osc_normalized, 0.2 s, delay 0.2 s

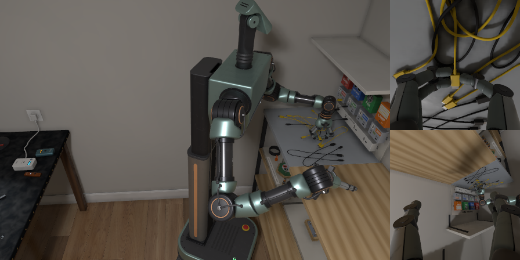R 476 -177 286, 30 76 -58, -93 36 0, 126, tips 0 -75 146, 12 74 147, -12 74 147. L 432 446 -1, 2 -5 -100, 95 32 0, 12, tips 0 16 129, 12 -13 129, -12 -14 130. Base. Camera 324 -1097 1096, -32 73 -60, 91 40 0

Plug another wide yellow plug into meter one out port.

[0.000, 0.000, 0.000, 0.000, 0.000, 0.000, -1.00, 0.000, 0.000, 0.000, 0.000, 0.000, 0.000, 0.000, 0.000, 0.000, -0.003, 0.002, -0.002, 0.000, 0.000, 0.000, 1.00, 0.000, -0.075, -0.033, 0.000, 0.022, -0.026, 0.000, 0.071, -0.026, 0.000, 0.000, 0.000]
